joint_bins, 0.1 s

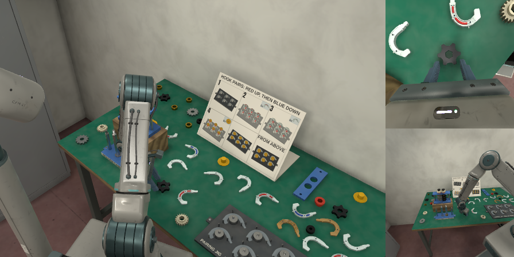R joints -17 47 16 116 -59 39 -26, 469 146 847, 11 -35 -93, -95 -31 0, 48. Torso joints 588. Base. Camera -376 -352 1971, 70 28 -66, 37 -93 -1

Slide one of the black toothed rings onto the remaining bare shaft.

128 129 127 128 127 127 129 110 128 128 128 128
